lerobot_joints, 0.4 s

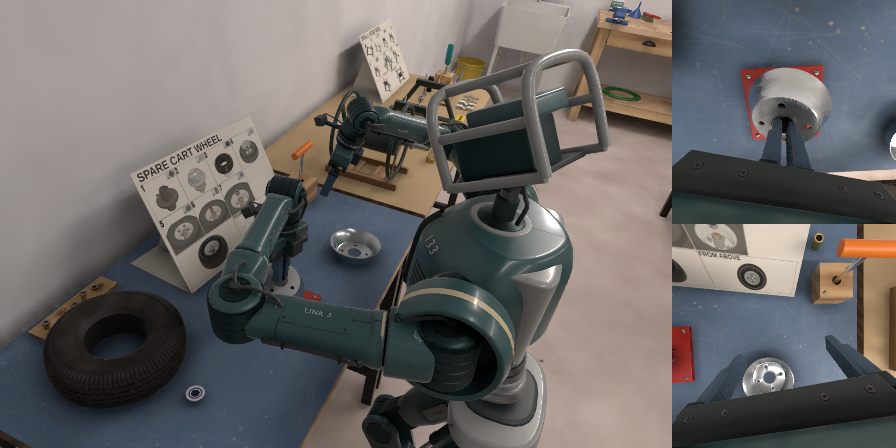R joints 80 67 -61 116 -102 99 33, 455 -324 185, 32 -8 -94, 18 -97 14, 110. L joints 86 13 -83 94 -94 96 63, 430 -10 104, 1 -1 -100, -28 -96 0, 8. Torso joints 384. Base. Camera 44 780 844, 27 -78 -56, -92 -39 10
{"right_j1.pos": 79.6, "right_j2.pos": 67.2, "right_j3.pos": -61.5, "right_j4.pos": 115.9, "right_j5.pos": -102.3, "right_j6.pos": 99.0, "right_j7.pos": 32.6, "right_grip.pos": 100, "left_j1.pos": 86.1, "left_j2.pos": 13.4, "left_j3.pos": -82.9, "left_j4.pos": 93.6, "left_j5.pos": -93.9, "left_j6.pos": 95.9, "left_j7.pos": 63.2, "left_grip.pos": 7, "t1.pos": 383.6, "forward.pos": 0.0, "left.pos": 0.0, "turn_left.pos": 0.0}

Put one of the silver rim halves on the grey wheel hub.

{"right_j1.pos": 79.6, "right_j2.pos": 67.2, "right_j3.pos": -61.5, "right_j4.pos": 115.9, "right_j5.pos": -102.3, "right_j6.pos": 99.0, "right_j7.pos": 32.6, "right_grip.pos": 100, "left_j1.pos": 86.8, "left_j2.pos": 13.5, "left_j3.pos": -82.6, "left_j4.pos": 93.6, "left_j5.pos": -95.8, "left_j6.pos": 93.8, "left_j7.pos": 54.1, "left_grip.pos": 8, "t1.pos": 383.6, "forward.pos": -0.1, "left.pos": 0.0, "turn_left.pos": 0.0}
